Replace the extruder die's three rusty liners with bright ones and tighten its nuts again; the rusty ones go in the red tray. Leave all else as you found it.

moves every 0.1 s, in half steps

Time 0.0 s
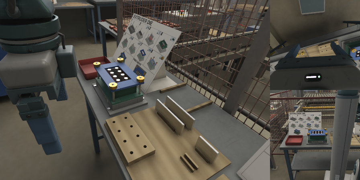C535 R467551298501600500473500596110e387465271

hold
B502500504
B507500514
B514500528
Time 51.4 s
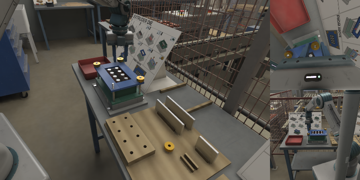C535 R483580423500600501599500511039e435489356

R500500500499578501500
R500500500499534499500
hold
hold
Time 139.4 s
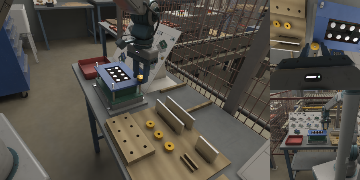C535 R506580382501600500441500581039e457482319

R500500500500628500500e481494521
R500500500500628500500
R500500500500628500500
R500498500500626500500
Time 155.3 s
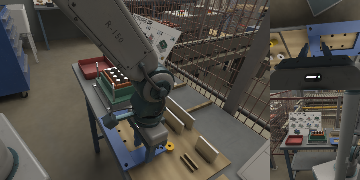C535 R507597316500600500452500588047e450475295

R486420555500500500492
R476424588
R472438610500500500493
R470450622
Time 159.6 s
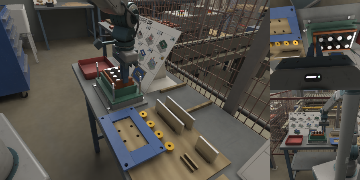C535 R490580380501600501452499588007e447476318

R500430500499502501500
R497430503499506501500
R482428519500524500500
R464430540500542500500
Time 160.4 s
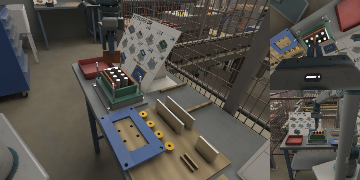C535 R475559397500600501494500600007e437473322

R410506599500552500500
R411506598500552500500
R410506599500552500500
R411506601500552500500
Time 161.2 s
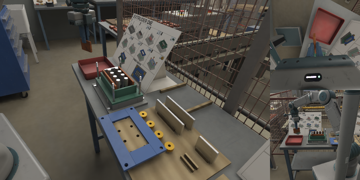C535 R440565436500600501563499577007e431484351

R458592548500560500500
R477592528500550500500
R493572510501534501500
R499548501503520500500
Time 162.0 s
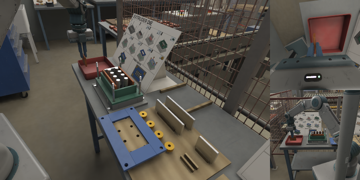C535 R434586444500600500588500548007e429493362

hold
R501512501
R500528503
R500540503
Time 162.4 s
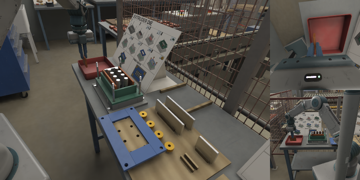C535 R434588444500600501588499548007e429494363

R499540501
R500534500
R500524500
R500520500
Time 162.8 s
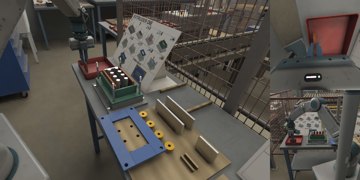C535 R434595444500600501588500548007e430496365

R500516500
R501510499
hold
hold
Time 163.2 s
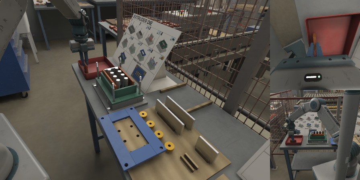C535 R434597444500600501588499548007e430497366

hold
R499502499499500499514
R499502499499500499511
hold
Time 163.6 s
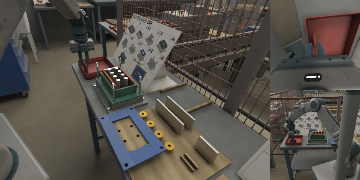C535 R434598444501600500588499548018e429497366

hold
R500496500
R500478500
R503454497
R509420492e505470468
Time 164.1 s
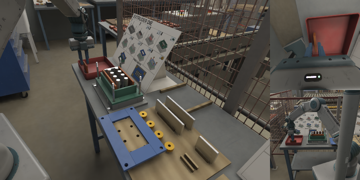C535 R434593444501600500588499548018e429495365

R519400479
R541396459
R561414437
R580448416
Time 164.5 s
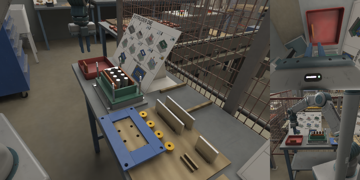C535 R441575436501600501588499548018e431486354

R592480405
R598498399
R598502399500500500504
R598502399e523476437
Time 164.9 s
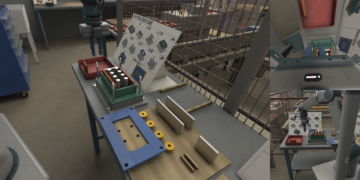C535 R460572417501600501588499548022e434479340

R596502401499500501497
R598502399
R596502401500500500500
R596502401
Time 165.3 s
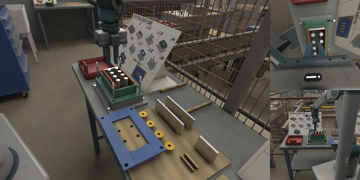C535 R479573397500600501588499548019e438475329

R596502401
R598502399
R596502401500500500504
R596502401e535504467
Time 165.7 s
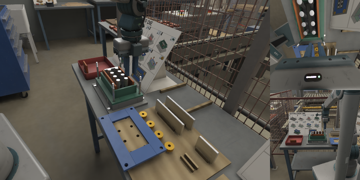C535 R499573377500600501588499548019e442474321

R599502401e541508467
R599502401
R598502399500500500505
R596502401500500500505
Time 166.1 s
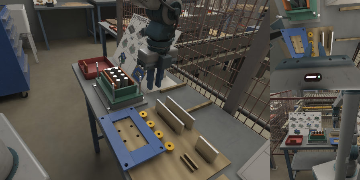C535 R518573357500600501588499548024e450476315

R596502401500500500497
R597502402
R597504402
R597514402e562540466
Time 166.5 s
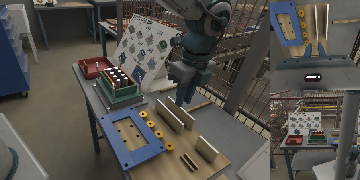C535 R538574337500600501588500548021e460482310

R589532408e565546464
R568558427
R548576452
R525570477
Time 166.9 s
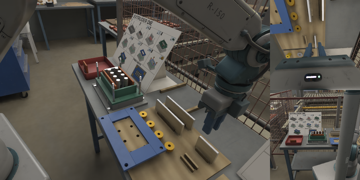C535 R552584322500600501588500548021e473491304

R509550492
R501524499
hold
hold
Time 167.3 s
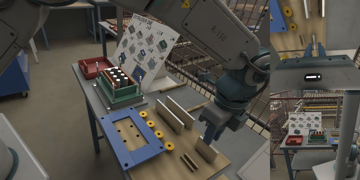C535 R553591321500600501588500548021e475494304

hold
R496512498
R494522497499502499500
R496528498
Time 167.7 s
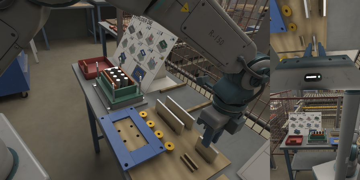C535 R553593320501600500588499548021e476494304

R497522500
R499514501
R500506500
hold
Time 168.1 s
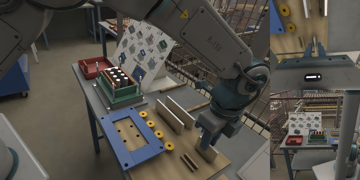C535 R553596320501600500588499547021e476495305

R500500500500500500479
hold
R500498500
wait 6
R500496500
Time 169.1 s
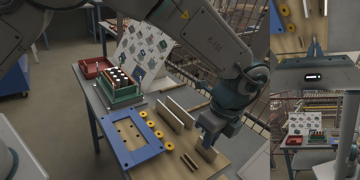C535 R553596320501600500588500547007e476495305

hold
hold
hold
R500480500
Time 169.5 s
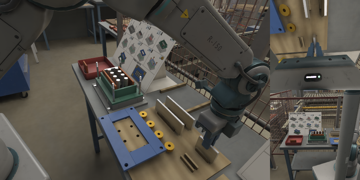C535 R553596320501600500588500547007e476495305

R499460501500498500500
R494436506500486500500
R484426512500472500500
R465416533500454500500
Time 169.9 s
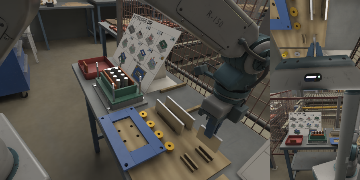C535 R551583322501600500581499558007e472491304

R441418554500444500500
R419436577500440500500e438450504
R409454587500442500500
R404468591500444500500
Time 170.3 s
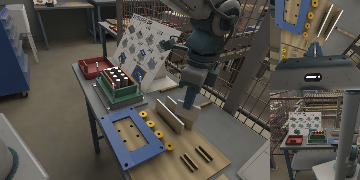C535 R535571337501600500552499586007e460481305

R404470594500444500500
R404470594499444501500
R404470594499446501500
R403470592501446501500
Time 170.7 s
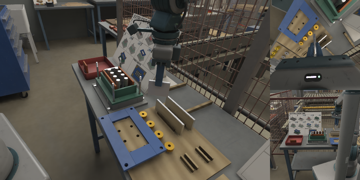C535 R516566356501600500516500599007e449475309

R403470592501446501500
R404474591500444500500
R407482591500442500500e477494514
R419508577500440500500
